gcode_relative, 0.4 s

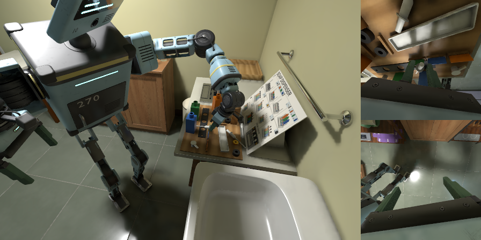R 363 -274 296, 10 12 -99, 75 -66 -1, 110. L 487 367 65, -35 -4 -94, 11 -99 0, 30. Base. Camera 823 -210 657, -54 54 -64, 72 70 -1

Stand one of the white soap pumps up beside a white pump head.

T2 G91 G1 X-0.1 Y0.1 Z-0.6 A0.0 B0.0 C0.0 S7.1
